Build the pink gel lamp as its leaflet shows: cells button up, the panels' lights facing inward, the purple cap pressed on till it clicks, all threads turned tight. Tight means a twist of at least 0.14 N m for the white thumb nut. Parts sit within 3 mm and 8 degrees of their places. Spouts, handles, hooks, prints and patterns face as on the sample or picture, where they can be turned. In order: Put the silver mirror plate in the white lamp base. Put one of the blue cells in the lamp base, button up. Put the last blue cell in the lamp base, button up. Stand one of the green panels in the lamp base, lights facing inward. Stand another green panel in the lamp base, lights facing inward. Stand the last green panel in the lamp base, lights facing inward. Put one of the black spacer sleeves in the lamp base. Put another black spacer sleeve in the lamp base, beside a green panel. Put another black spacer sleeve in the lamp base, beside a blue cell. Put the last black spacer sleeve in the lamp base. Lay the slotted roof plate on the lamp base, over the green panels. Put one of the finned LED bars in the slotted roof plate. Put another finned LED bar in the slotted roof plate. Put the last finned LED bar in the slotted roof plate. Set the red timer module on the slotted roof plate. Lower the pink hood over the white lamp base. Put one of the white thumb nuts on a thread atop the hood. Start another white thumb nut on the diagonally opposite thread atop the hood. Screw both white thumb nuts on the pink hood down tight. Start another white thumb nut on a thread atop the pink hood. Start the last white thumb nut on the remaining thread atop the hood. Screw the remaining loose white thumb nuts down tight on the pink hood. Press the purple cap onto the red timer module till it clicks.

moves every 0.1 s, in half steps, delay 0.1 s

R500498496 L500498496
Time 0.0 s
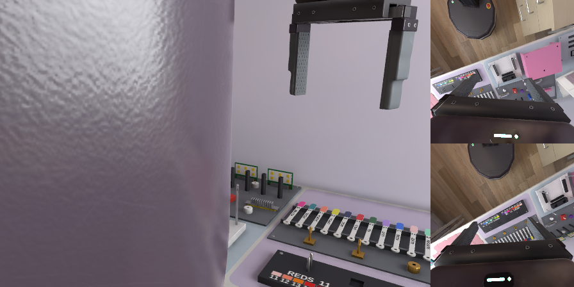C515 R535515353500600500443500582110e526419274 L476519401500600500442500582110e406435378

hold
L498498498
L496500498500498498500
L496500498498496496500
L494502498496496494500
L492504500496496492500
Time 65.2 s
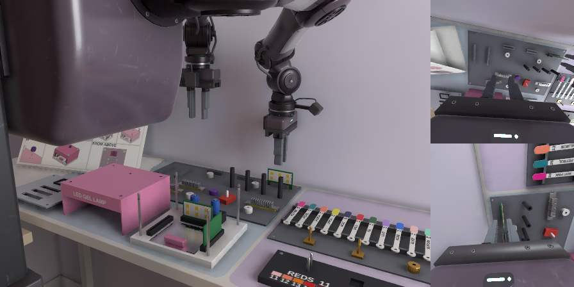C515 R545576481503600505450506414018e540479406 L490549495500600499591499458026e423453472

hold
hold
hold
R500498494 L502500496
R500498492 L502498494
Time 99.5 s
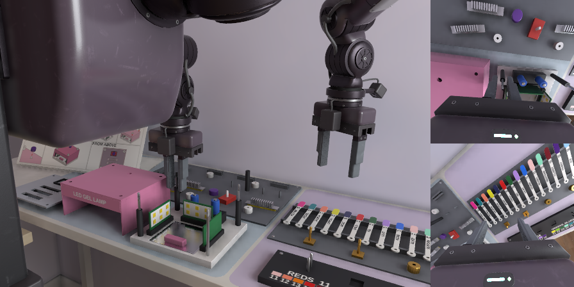C515 R562561423500600501553501415067e574461356 L480574441501600500588499453021e427466475

L525416521500494500505e491450490
L558456545500486500500
L585488564500482502500
L592500571500482502500
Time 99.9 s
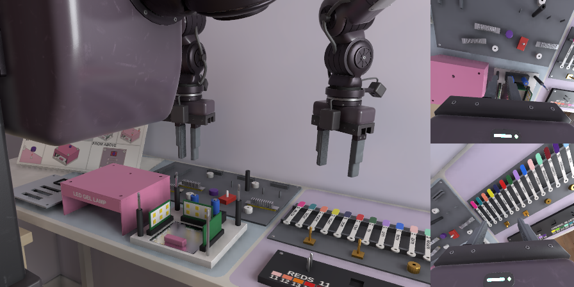C515 R562561423500600501553501415067e574460356 L492563450500600500592500461021e430460473

L592506569500482500500
L588514568500480498500e569522476
L581526564500482498500
L579538562502482498500
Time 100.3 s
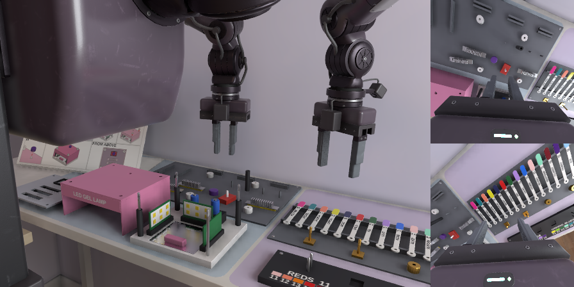C515 R562561423500600501553501415067e574460356 L512566466500600499597500474026e444465468

L565544553502486500500
L546540536502490500500
L525528521502494498500
hold
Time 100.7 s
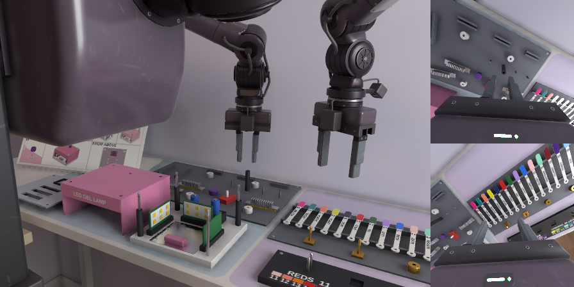C515 R562561423500600501553501415067e574460356 L523574474500600499598500483026e455473462

hold
hold
hold
L496520500
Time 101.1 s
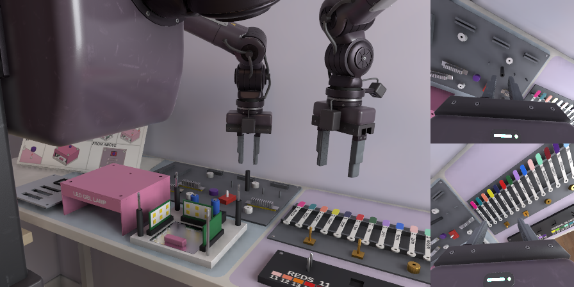C515 R562561423500600501553501415067e574460356 L523575475500600500598500483026e455473463

L496540500
L496544498
L496536498500500500474
L496522498
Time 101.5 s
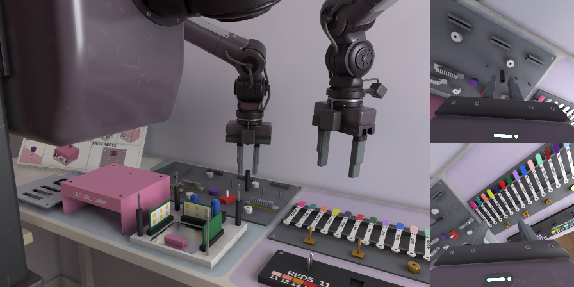C515 R562561423500600501553501415067e574460356 L523583475500600500598500483026e457479462

hold
hold
hold
hold
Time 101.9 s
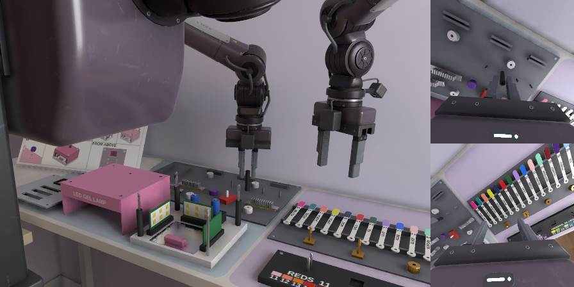C515 R562561423500600501553501415067e574460356 L523584475500600500598500483011e457480461

hold
hold
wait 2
L496478498
L496456496
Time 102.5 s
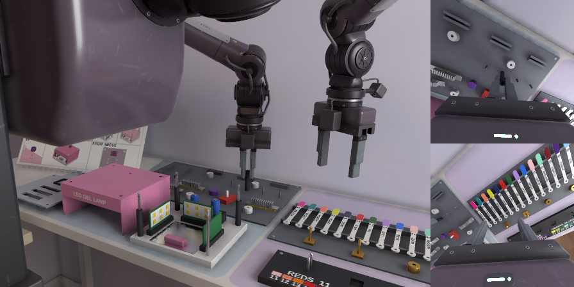C515 R562561423500600501553501415067e574460356 L523583475500600500598500483010e457479462

L491444482
L484440461500498500500
L477436437500494500500e477456511
L470436415498492500500e476456509
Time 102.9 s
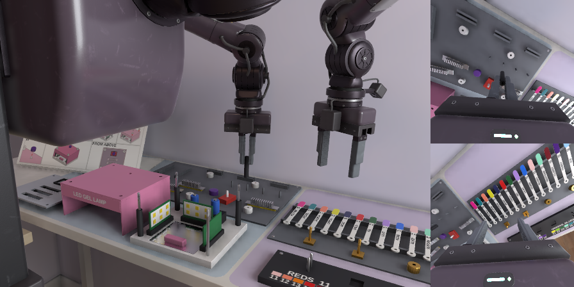C515 R562561423500600501553501415067e574460356 L521572469500600500599500484010e453472464

L465442404498492500500
L465452398500492502500
L462464394500492502500
L462472390498492500500e504486494
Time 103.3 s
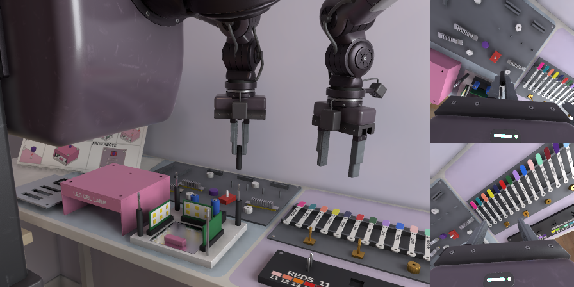C515 R562561423500600501553501415067e574460356 L514560448500600500600500490010e448464466

L462482388498492500500e513474483
L462492386500492500500e525484479
L462498386500492500500e531500478
L462498388498492500500e536494470
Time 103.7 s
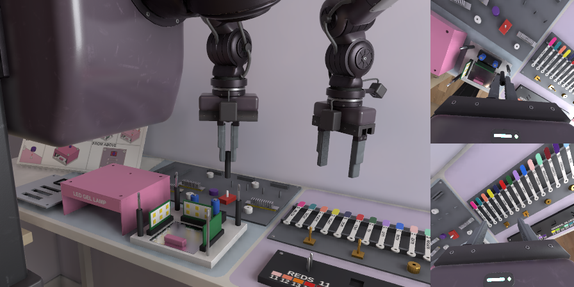C515 R562561423500600501553501415067e574460356 L506557420501600500600499497010e452460462

L462498390498492500500e540484462
L462498396498492500500e542494460
L470502419500494500500
L479504447500496500500
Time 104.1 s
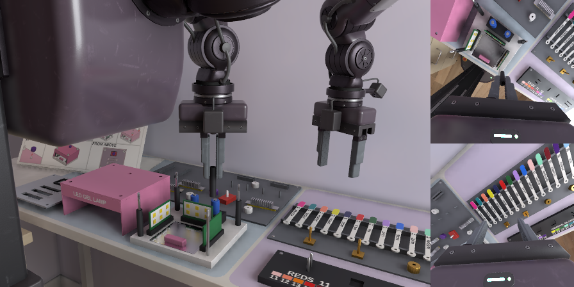C515 R562561423500600501553501415067e574460356 L500557400500600500600500502010e459458456

L489504475
L496502494498498500500
hold
L498498500
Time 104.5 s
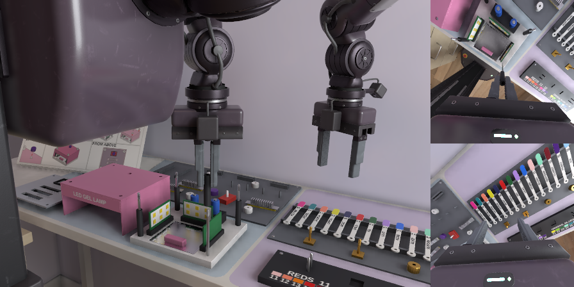C515 R562561423500600501553501415067e574460356 L498558395500600499600500504010e462460453

hold
L500502498
L500506498
L498508500
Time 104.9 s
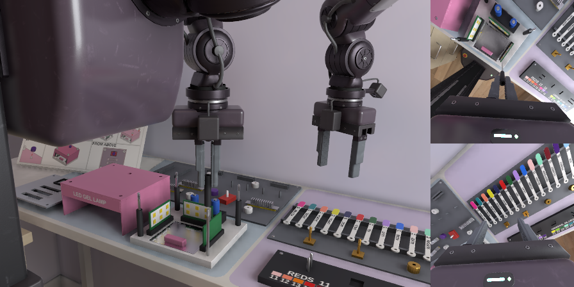C515 R562561423500600501553501415067e574460356 L498558395500600499600500504010e463460453

L498506500
L498506500
L496506498
L496508498
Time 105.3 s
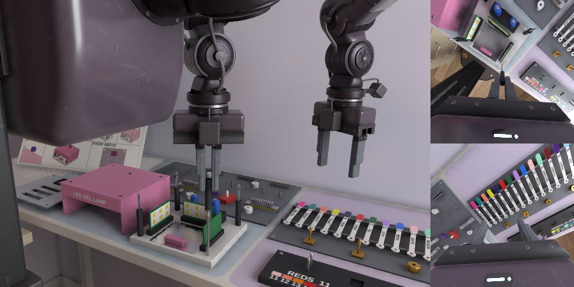C515 R562561423500600501553501415067e574460356 L498560395500600499600500504010e463461453

L498508498
hold
hold
hold
L496520500
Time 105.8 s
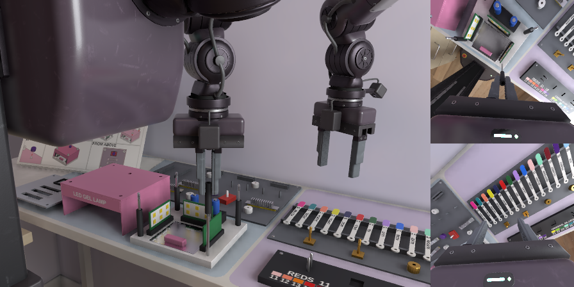C515 R562561423500600501553501415067e574460356 L498561395500600499600500504010e463462452

L496544500
L498560500
L498566500
L498558500
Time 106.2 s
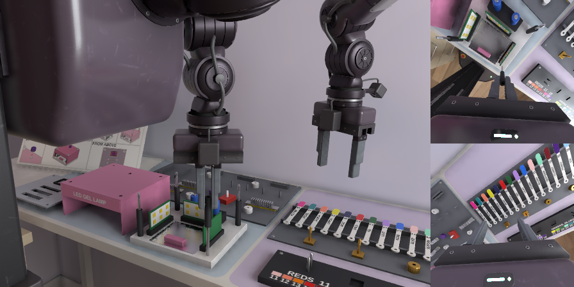C515 R562561423500600501553501415067e574460356 L498570395500600499600500504010e465467452

L498546498
L498532498
L496522500
L496512500
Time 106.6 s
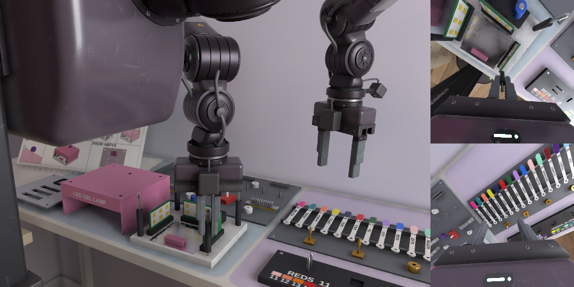C515 R562561423500600501553501415067e574460356 L498581395500600499600500504010e468474450

hold
hold
L498500500500500500510
hold
hold
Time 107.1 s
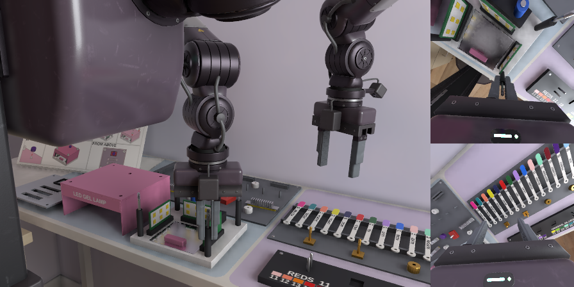C515 R562561423500600501553501415067e574460356 L498582395500600499600500504010e468474450

hold
L498494498
L496466500500498500500
L490442509500494500527
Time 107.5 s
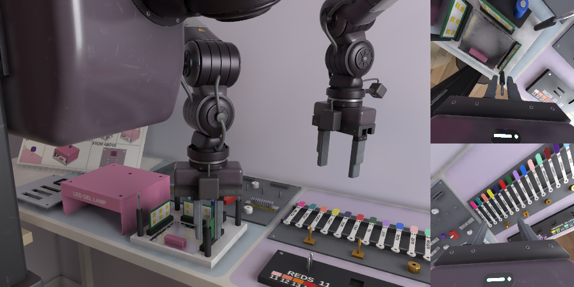C515 R562561423500600501553501415067e574460356 L498579395500600499600500504020e467473451

L468444542500486500500
L442460577500478500500
L427480598500474500500
L423494604500472500500
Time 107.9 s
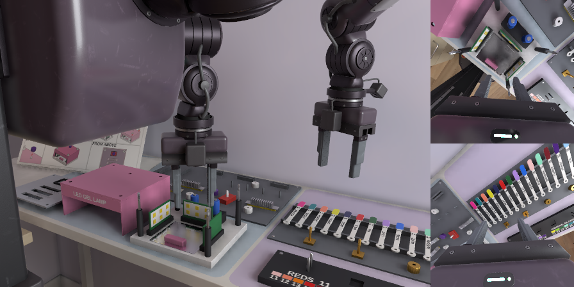C515 R562561423500600501553501415067e574460356 L490571406500600499599500516047e458468460

L421500602500472502500
L423500600502474502500e376488551
L421500596502474500500e370486537
L415500595500474500500e357490526
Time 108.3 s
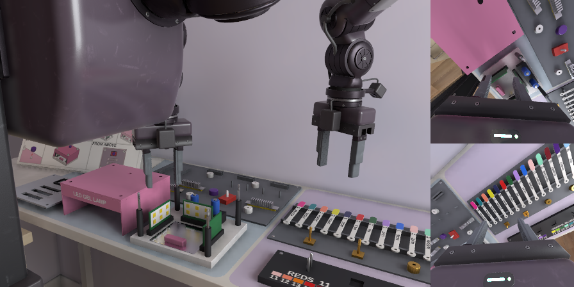C515 R562561423500600501553501415067e574460356 L471571431500600500592500539047e424465475

L409498591500474500500e348506512
L404498585500472500500e340526496
L398500579500470502500
L394500574502470502500
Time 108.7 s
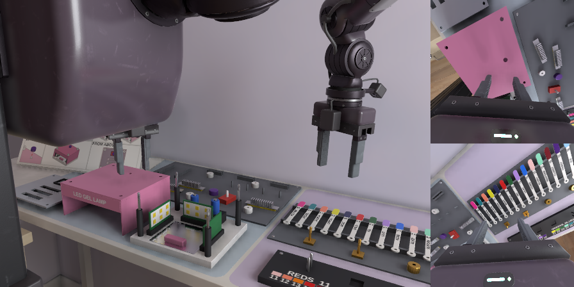C515 R562561423500600501553501415067e574460356 L450571450500600499582500557047e388468474

L389500566502472500500
L387504556500472500500
L387512554500470500500
L389522556502470502500
